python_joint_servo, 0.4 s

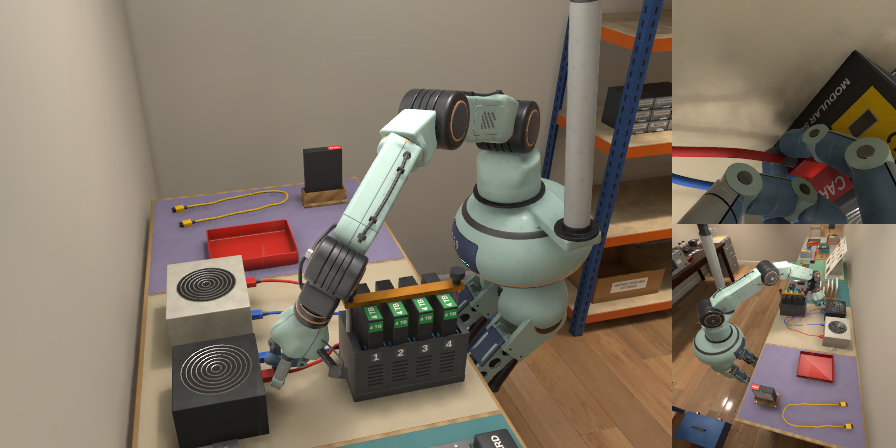R joints -44 58 52 -34 58 59, 552 421 50, 36 -18 -91, 93 6 36, 16, tips 0 29 102, 11 0 142, -8 -3 146. Torso joints 239. Base. Camera 602 1166 757, -17 -85 -49, -98 21 -2
arm.servo_j([-0.762, 1.020, 0.910, -0.600, 1.020, 1.025])
arm.gripper.move(0.016)
arm.move_thumb(0.000, 0.029, 0.102)
arm.move_index(0.011, 0.000, 0.142)
arm.move_middle(-0.008, -0.003, 0.146)
torso.move(0.239)
base.move(0.000, 0.000, 0.000)

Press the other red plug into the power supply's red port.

arm.servo_j([-0.764, 1.004, 0.932, -0.609, 1.012, 1.044])
arm.gripper.move(0.029)
arm.move_thumb(0.000, 0.028, 0.103)
arm.move_index(0.015, 0.027, 0.147)
arm.move_middle(-0.007, -0.003, 0.146)
